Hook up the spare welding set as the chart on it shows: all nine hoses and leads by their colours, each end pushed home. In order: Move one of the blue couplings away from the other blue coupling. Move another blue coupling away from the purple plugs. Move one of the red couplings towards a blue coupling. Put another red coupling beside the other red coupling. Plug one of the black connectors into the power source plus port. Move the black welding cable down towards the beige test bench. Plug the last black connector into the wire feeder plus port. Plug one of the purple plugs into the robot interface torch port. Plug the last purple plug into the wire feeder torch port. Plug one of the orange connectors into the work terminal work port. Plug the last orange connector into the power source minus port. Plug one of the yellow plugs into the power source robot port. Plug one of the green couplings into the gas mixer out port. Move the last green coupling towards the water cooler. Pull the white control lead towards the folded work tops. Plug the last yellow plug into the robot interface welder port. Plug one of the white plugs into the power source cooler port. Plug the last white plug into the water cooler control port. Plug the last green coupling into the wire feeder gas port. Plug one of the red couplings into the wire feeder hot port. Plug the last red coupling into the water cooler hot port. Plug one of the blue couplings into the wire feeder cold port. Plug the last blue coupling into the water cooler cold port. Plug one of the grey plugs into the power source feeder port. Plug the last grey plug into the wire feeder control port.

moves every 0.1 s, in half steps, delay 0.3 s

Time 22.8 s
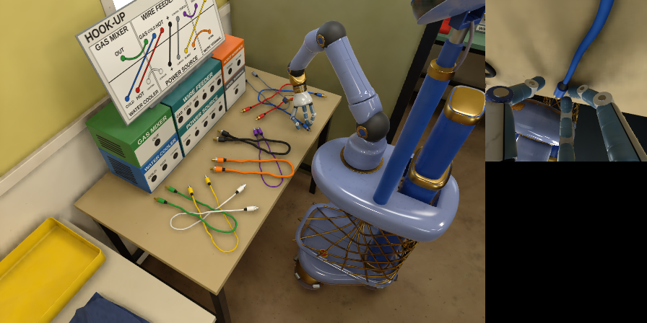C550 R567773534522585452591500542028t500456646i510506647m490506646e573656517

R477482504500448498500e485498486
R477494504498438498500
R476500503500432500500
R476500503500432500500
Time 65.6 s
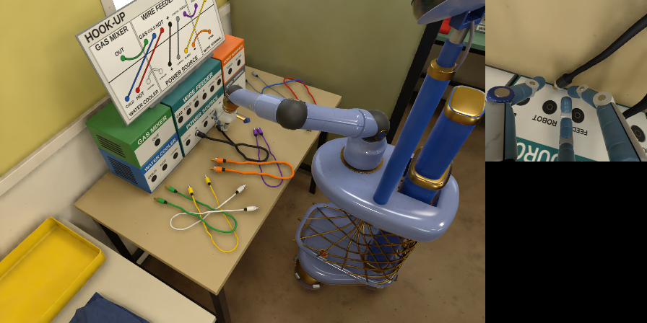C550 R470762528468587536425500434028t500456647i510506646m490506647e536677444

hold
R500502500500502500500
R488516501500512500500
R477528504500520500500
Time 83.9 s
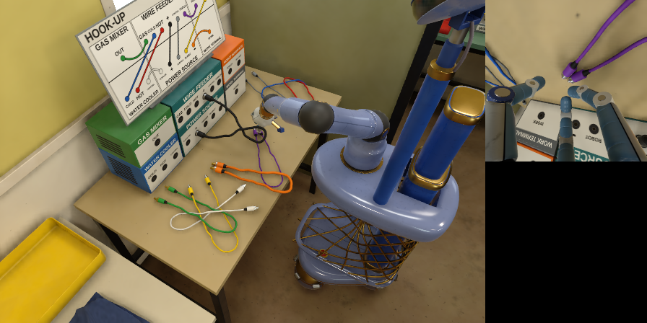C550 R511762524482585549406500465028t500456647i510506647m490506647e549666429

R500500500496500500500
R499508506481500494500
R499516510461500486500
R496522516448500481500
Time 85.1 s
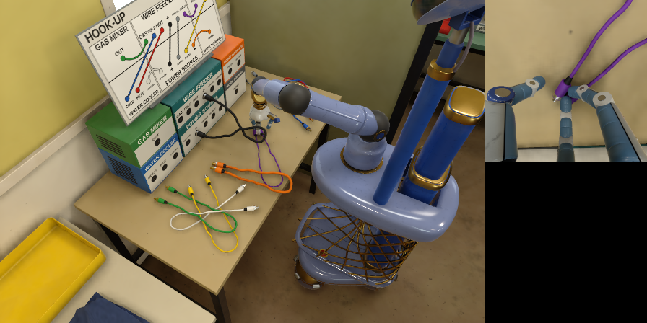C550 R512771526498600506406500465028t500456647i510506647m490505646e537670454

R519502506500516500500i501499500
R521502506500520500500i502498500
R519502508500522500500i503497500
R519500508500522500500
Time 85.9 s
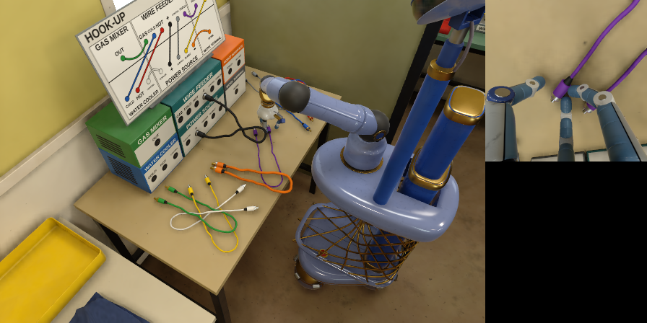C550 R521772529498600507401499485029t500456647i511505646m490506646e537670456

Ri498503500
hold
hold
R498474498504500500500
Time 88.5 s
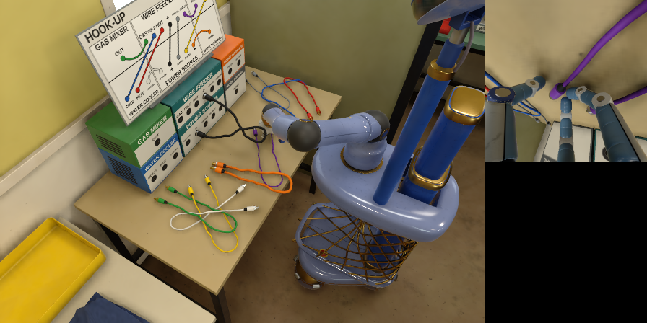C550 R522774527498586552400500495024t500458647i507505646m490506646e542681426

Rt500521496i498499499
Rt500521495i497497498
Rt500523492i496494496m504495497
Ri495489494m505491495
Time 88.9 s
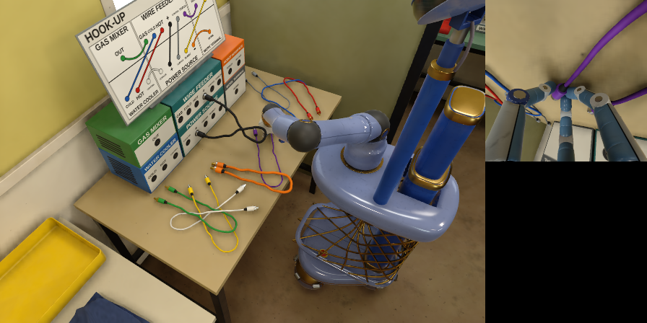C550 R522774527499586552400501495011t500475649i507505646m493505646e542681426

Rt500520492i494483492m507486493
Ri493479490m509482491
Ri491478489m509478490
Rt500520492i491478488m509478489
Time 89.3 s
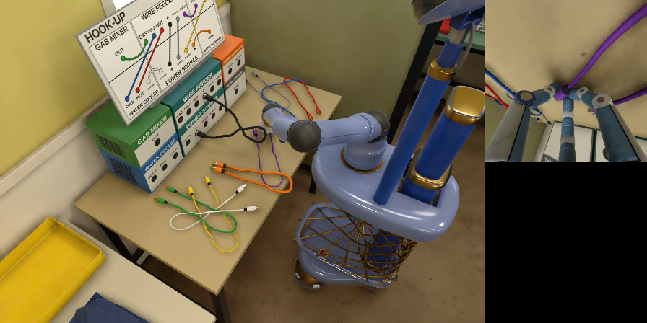C550 R522774527499585552400501495011t500481650i507509647m493508647e542682425

R498502500t500515493i495495497m505494496
R500480502t500529485i482488486m520487485
R500454502t500540475i470481472m531480470
R500438500t500541472i467476465m534476463
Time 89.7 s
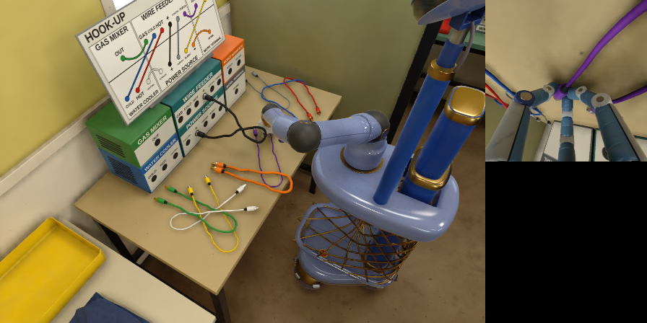C550 R522774527499585552400501495010t500479651i507506646m493506647e542682425

R500440500t500540474
R500462500t500539474m534475464
Rt500538475
hold
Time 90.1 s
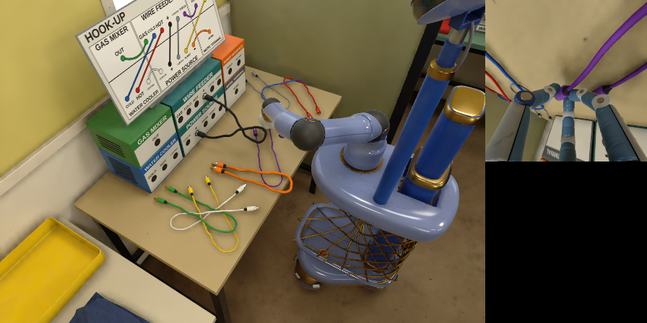C550 R522767527498586551400501495009t500482649i505509646m494509646e545678424

hold
hold
R492482515502488500500
R483462532502474500500i469474466
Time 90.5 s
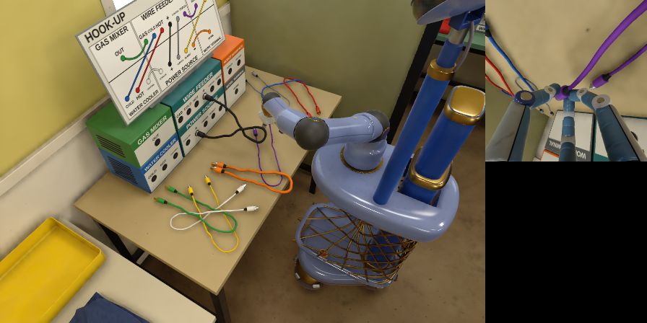C550 R522761527498586551400501495009t500482649i505509646m495509646e546676423

R477444550504460502500
R470430561504450502500
R469422567506444503500
R467422569506442505500
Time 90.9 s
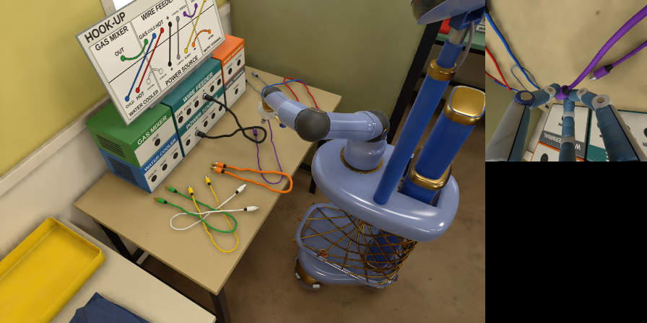C550 R519755532491585552402501482009t500482649i505509646m495509646e547671426

R467420569506444505500i469473465
R467420569506444505500
R463426569504446504500
R459438566504454504500
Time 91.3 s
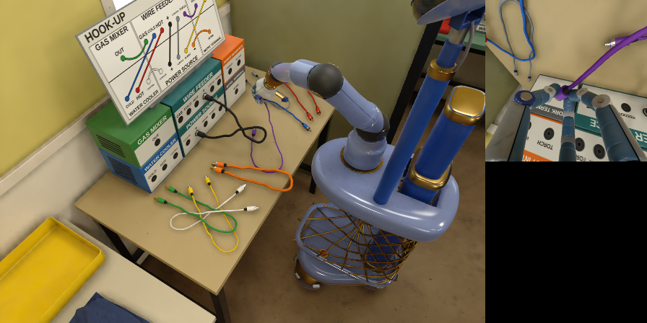C550 R511739546469583546417500444009t500482649i505509646m495509646e556650448

R448472557502470504500
R439502546500486502500
R442512534500494502500
R455510524
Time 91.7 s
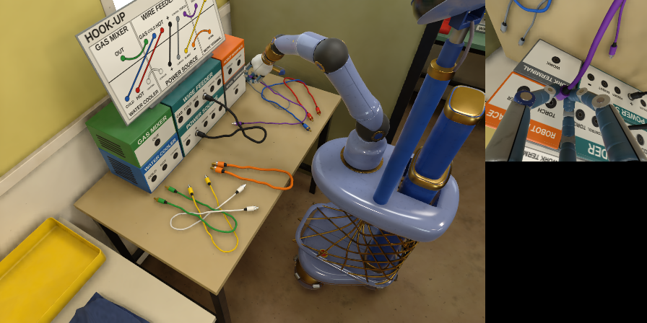C550 R503724561452581534442501418009t500482649i505508646m495509646e562643468

R477506512
hold
hold
Ri469472464
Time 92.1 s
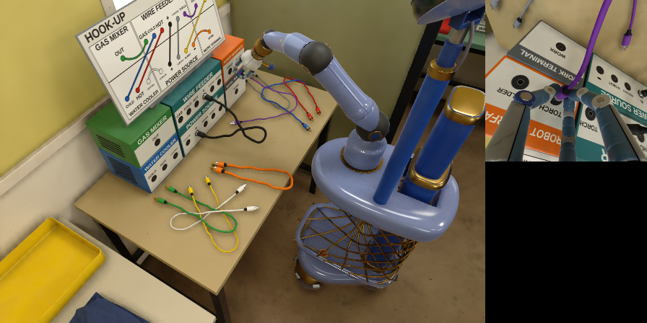C550 R492726568450581532446500416009t500482649i505508646m495509646e554650476

hold
hold
hold
hold
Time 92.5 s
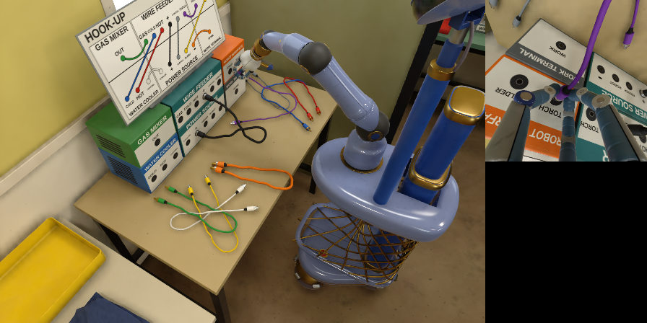C550 R491726568450580532446500416009t500482649i505508646m495509646e553650476

R492500501498510498500
R484498502496518496500
R483498504498512496500
R489500505
R491500509
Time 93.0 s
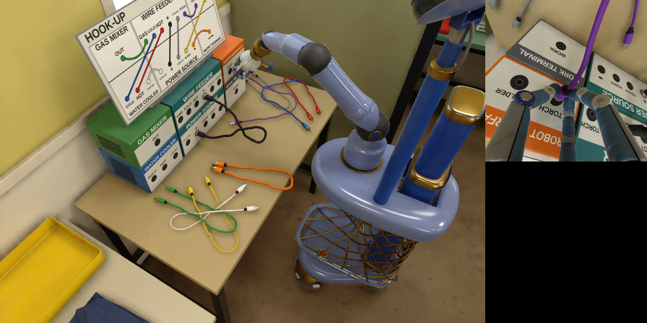C550 R491726568451581533444500417009t500482649i505508646m495508646e552651476

R489500507
R491500505
hold
hold
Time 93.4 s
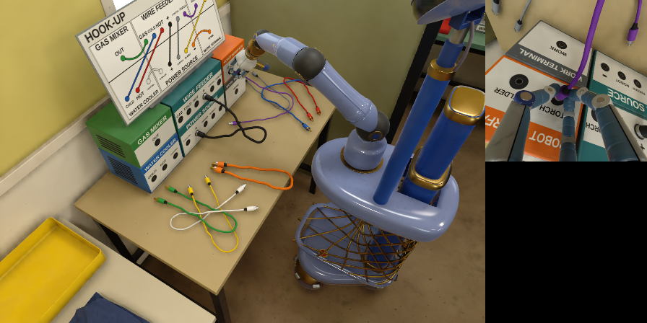C550 R488726569455582535440500420009t500482649i506508646m496509646e548654475

hold
R487500507500504500500
R479500510498508498500
R477502510500506498500
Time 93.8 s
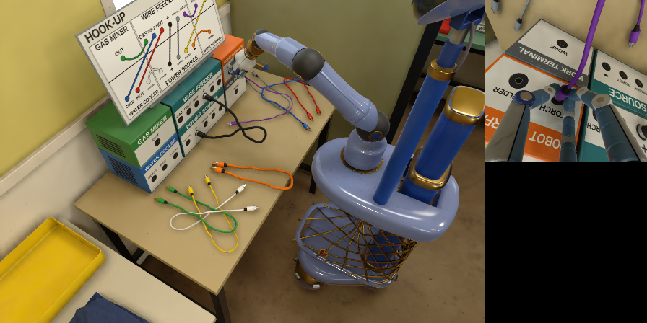C550 R487726570455582535440500420009t500482649i506508646m496508646e548655476

R477502510500504500500
R481502506t500540474i465477466m530476466
R483502504502500502500
R492502501502498502500
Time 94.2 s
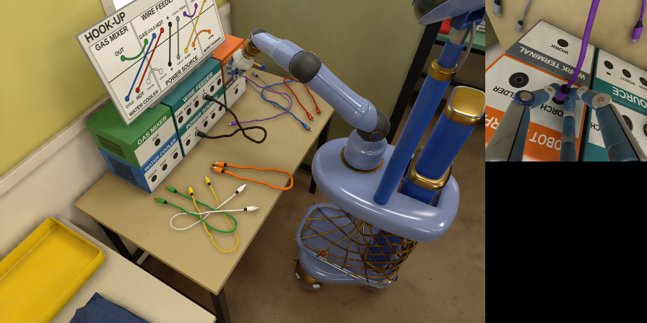C550 R486726571458583536436501423009t500481649i508507646m498508645e546658476

R498502498502494502500
R500502496
R500502496500496500500
R496502500
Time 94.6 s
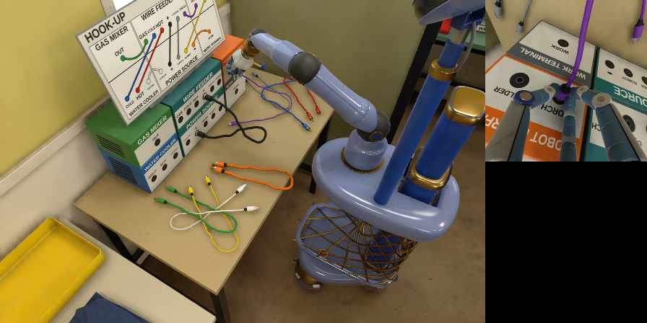C550 R486726571458583536435500424009t500481649i508507646m498508645e545658475

R492502501
hold
R492502501
hold
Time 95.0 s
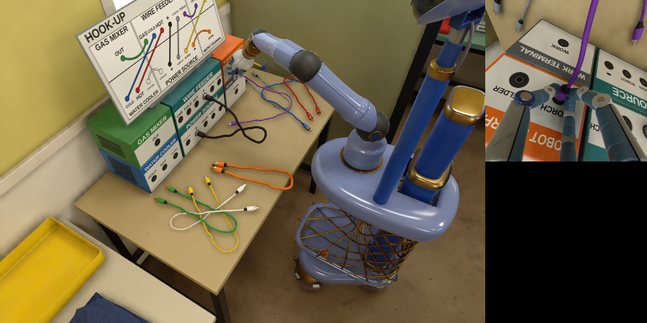C550 R486726571457583536437501422009t500482649i507508646m497509646e546657476

hold
Rt500506495i497498498m497495499
Rt500489497i504502500m493497501
Rt500490496i505503500
Rt500490496m494498501
Rt500482499i500501500m491498502
Rt500479501i497499500m487497503
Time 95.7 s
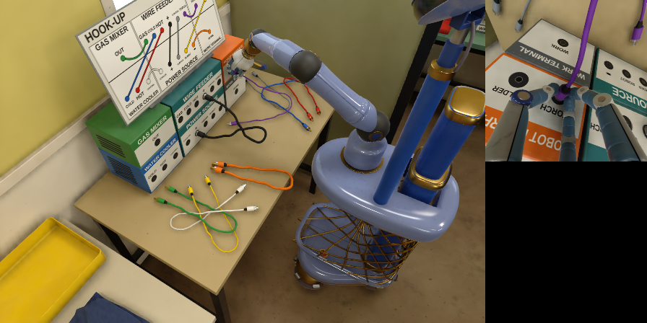C550 R486726571457583535437501422012t500478648i508508646m495508646e546657476

Rt500485503i497498500m484496504
Rm481495504
Rm479495504
Rm478495504
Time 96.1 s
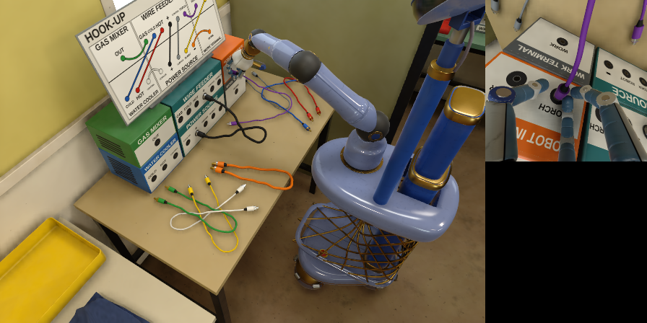C550 R485726570456583535438501422027t500458645i510510646m493506645e546657476

Rm478496504
Rm478496504
R497496506m479497504
R505486494m479497504
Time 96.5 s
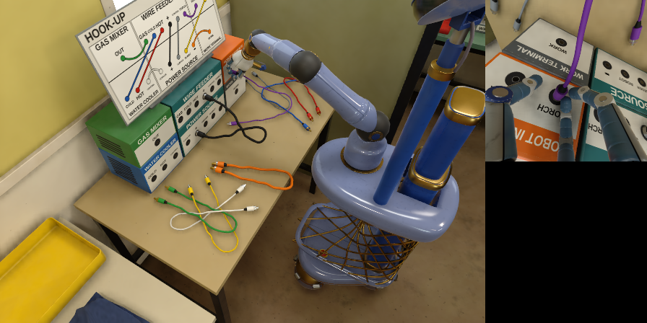C550 R485727570456583535438501422032t500452647i509508646m489505647e546657476

R516472482m481497504
R536464467500498500500m488500503
R549464457498492500500t500501500m506504500
R534482445498468498500t500503500i501499501m515504497
R508508439497440494500t500504499i501498500m515502496
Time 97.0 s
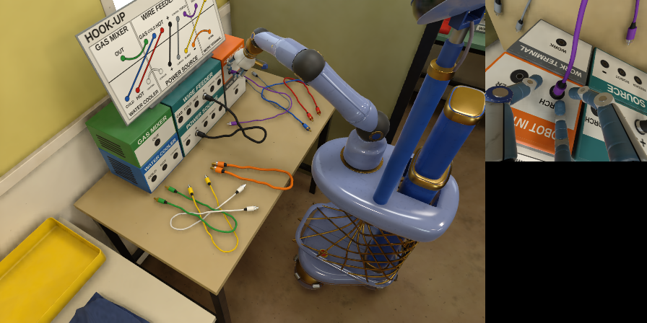C550 R488723567456583536438501422042t500452647i509508646m473502650e548655473

R486532440497426494500i501498500m510500496
R474548445497426494500m505500498
R475562453498444496500t500501500
R480576464498464498500m501500500
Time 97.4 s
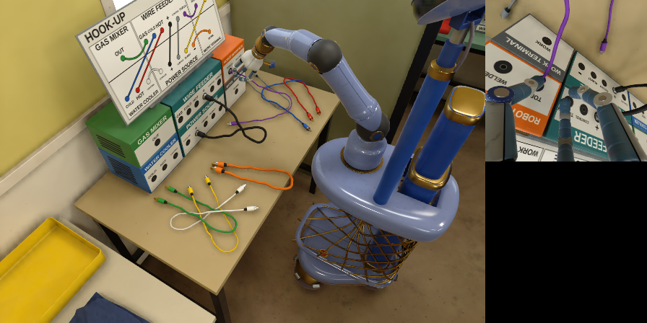C550 R493721555450584520465501407032t500455647i509507646m486506648e559645471

R485584472498482500500t500501500
R488588477498492500500
R488588479
R490586481
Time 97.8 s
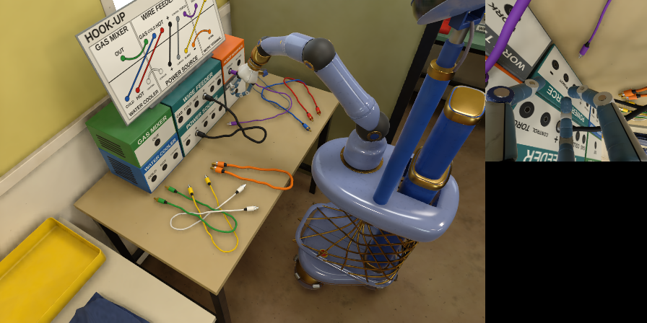C550 R487736545448586500501501400029t500456647i510506646m489506647e556648479

R492576483
R495558487
R499532494
R500510498
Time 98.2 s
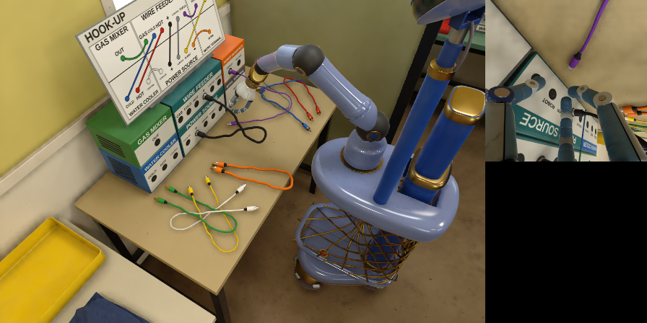C550 R485755540449586498503500400028t500457647i510506646m490506647e549655481

hold
hold
R502526496500492500500
R505554492500484500500
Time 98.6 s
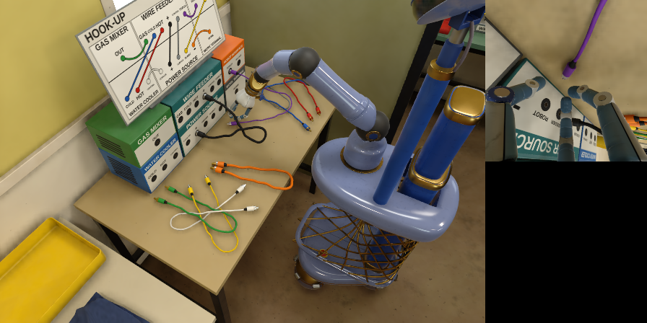C550 R484762539448586499502500400028t500457647i510506646m490506647e546658483

R503558494500486500500
R502548496e481528512
R502528498
hold
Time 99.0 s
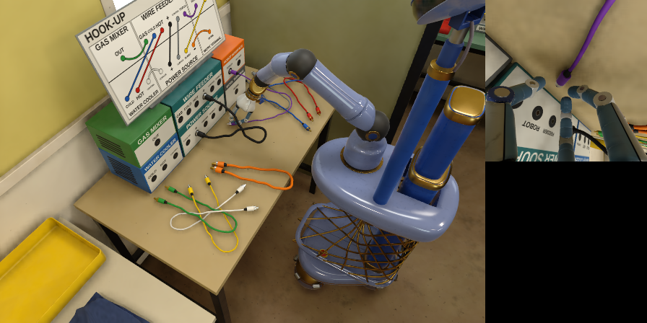C550 R485769538449586495510500400028t500457647i510506646m490506647e545661485

Ri502500501
Ri504500502
Rt500511500i502499502m505497499
Rt500513504i501499502
Rt500516502i496496499
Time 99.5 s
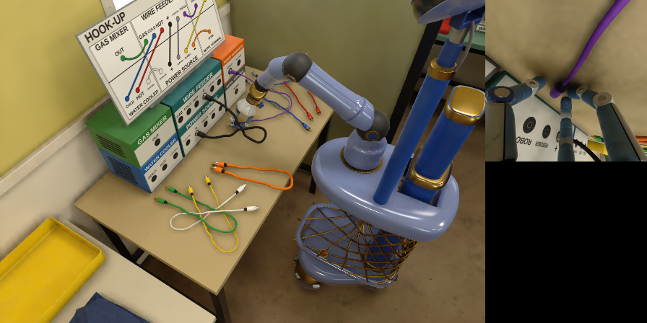C550 R485774538449586494511500401027t500457647i508506646m490506647e542665487

Rt500518499i494495498
R500502500t500523495i493494497
Rt500524493i496497498
Rt500524492i495495496m503498498
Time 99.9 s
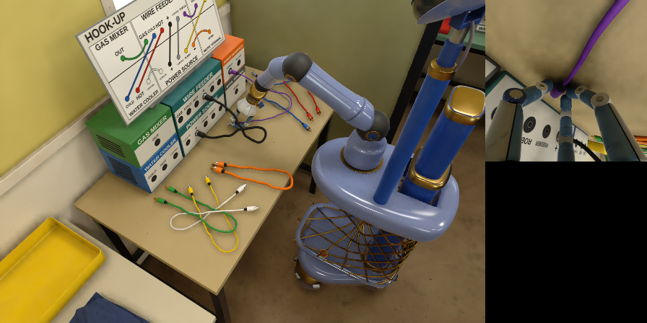C550 R485774538449586494511500401014t500471649i507504646m493503646e542665487

Rt500525491i495490494m505495497
Rt500526489i497485493m507490494
Rt500526487i496480492m508485492
Ri493479490m510480489
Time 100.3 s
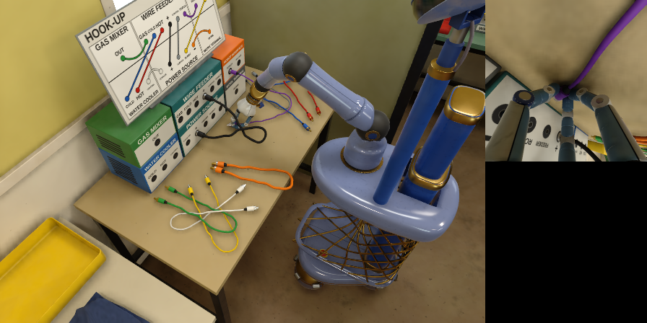C550 R485774538449586495511500401011t500481649i506509647m492508647e542665487

Ri490477488m510477488
hold
R500498500t500513494i495492496m505492496
R500476500t500525487i481485486m520485485
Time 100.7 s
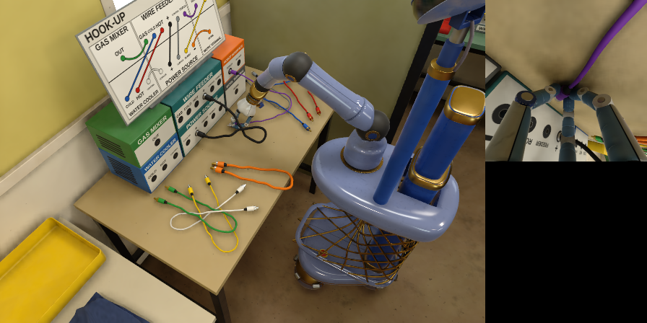C550 R485774538449586495511500401011t500482649i507509647m493509647e542665487

R498450500t500537477i470478471m531478470
R500436500t500540473i467475465m535475464
R500440500m534475464
R500464500t500538474i468474465
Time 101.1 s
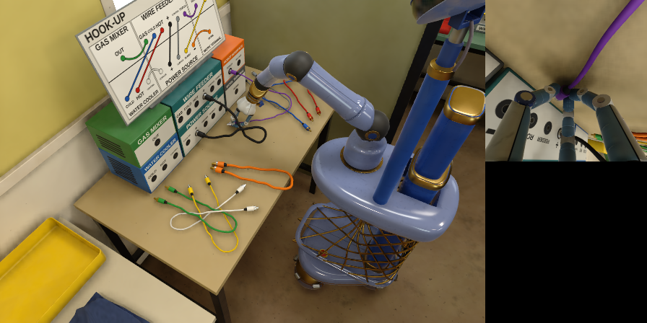C550 R485772538449586494511500401011t500481649i506509647m493509647e543664486

R500488500
hold
hold
R506470503500514502500
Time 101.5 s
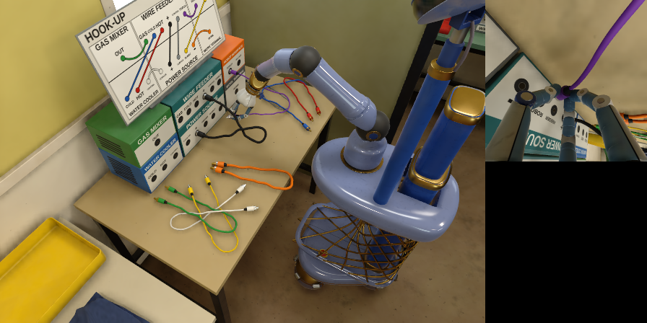C550 R485760538449586495511500401010t500483649i505510646m495509646e547658483

R512438503502528504500
R520408504502544504500
R521390506500554504500e557442432
R521382508502558504500e558450424
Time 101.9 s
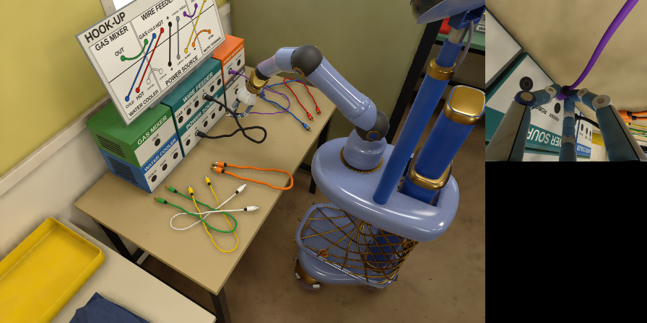C550 R486756538448585498504500400009t500483649i505510646m495509646e548656482

R515388512502558504500i469473465e544468426
R485426525502544504500e499502454
R454468535502528502500e457530484
R444496538
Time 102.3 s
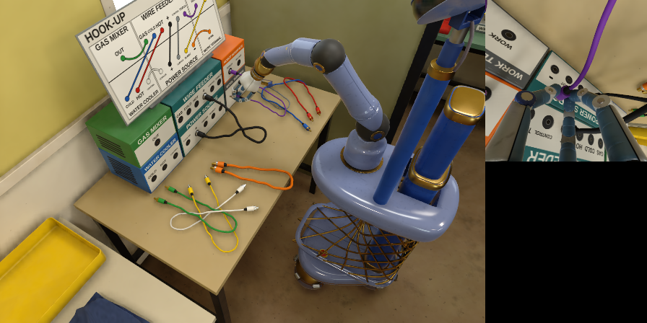C550 R490736540447583517470500405009t500483649i505510646m495509646e560644469

R453502529500504500500
R474502517
hold
hold
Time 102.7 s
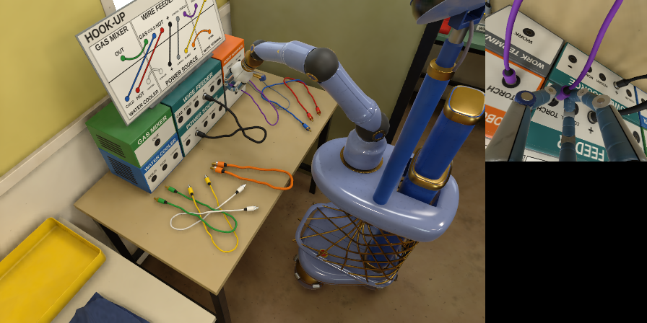C550 R482726548451582529449500414009t500483649i505510646m495509646e556647464

R500500500
hold
Ri469472465
hold
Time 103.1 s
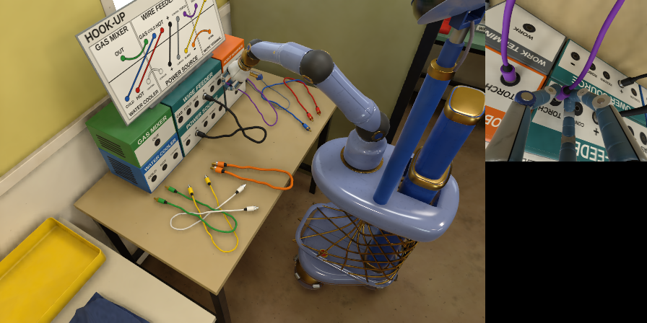C550 R480726549451582529448500414009t500483649i505510646m495509646e552650465

hold
hold
hold
hold
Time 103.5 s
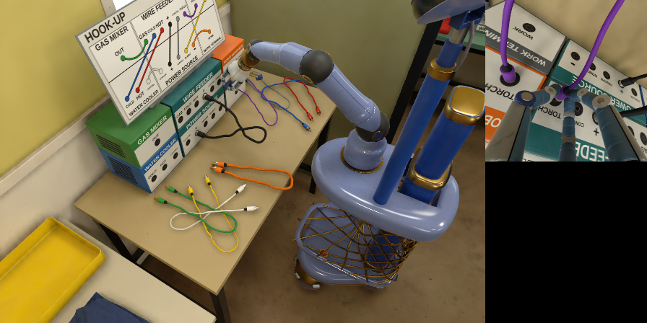C550 R480726549451582529448500414009t500483649i505510646m495509646e552650465

R494498501500508498500
R487498505498514496500
R485500505
R489500507500504500500
R491498509
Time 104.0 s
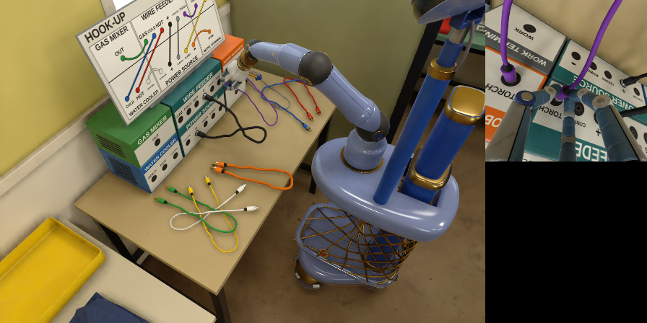C550 R479726549453583531445500416009t500483649i505510646m495509646e551651464

R489500507
hold
hold
Ri469471464
